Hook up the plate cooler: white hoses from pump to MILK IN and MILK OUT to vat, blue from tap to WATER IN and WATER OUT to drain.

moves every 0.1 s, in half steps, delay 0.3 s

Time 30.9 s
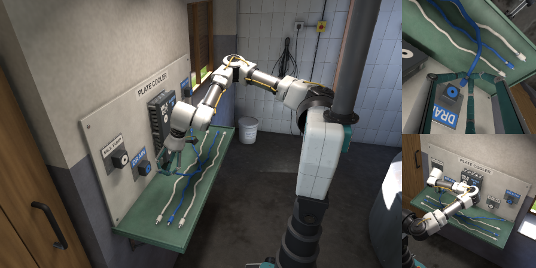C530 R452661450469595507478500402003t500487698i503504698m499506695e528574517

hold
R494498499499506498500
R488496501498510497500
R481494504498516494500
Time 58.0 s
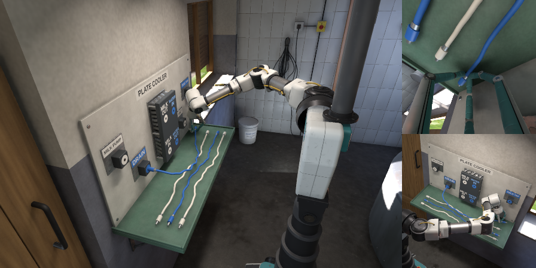C530 R478687588495592539400495499003t500483698i503501698m498503695e571590546

R557464399497436492500t500535485i457476471m536478477
R553468395497432492500t500530487i461478475m532481481
R546468385495430494500t500534485i457476471m536478477
R536468375495430494500t500538482i453473466m540476473
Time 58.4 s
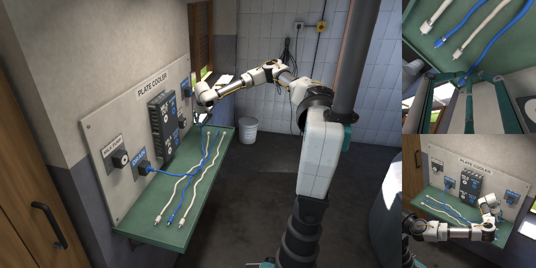C530 R488677576487593536403497474003t500484698i503501698m498503695e589587549

R521468362496432495500t500540480i451472463m542474470
R509470353496436495500t500536483i455475468m538477475
R494470346498442497500t500540481i451472463m542474471
R483472348499446498500
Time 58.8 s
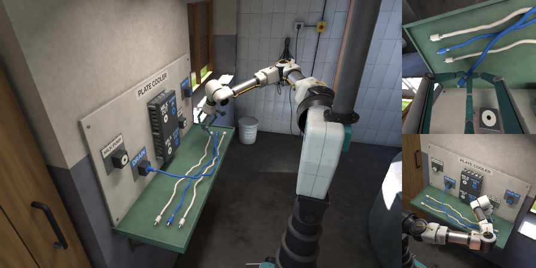C530 R495671553477594526425499434002t500484697i503501698m498502695e601588550

R470474350499448498500
R460476357499450498500m541474471
R445480381499454498500
R432486413500462500500
